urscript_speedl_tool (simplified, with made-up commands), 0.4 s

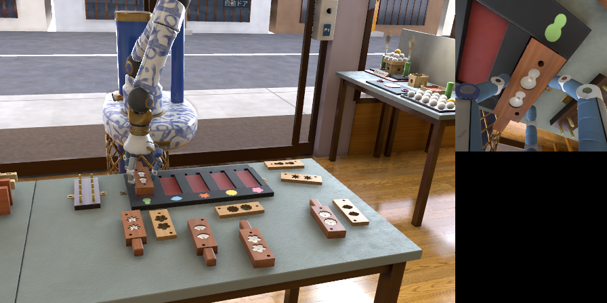R -248 611 1268, -5 100 3, -95 -4 -30, 63, tips 0 -44 147, 32 19 146, -32 19 146. Base. Camera 664, 2 37 93, 100 -5 0

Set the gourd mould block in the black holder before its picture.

speedl(in_tool([0.000, 0.004, 0.022, 0.01, -0.01, -0.02]), a=5)
rq_move(169)
set_thumb([0.000, 0.000, 0.000])
set_index([0.000, 0.000, 0.000])
set_middle([0.000, 0.000, 0.000])
set_base([0.000, 0.000, 0.000])
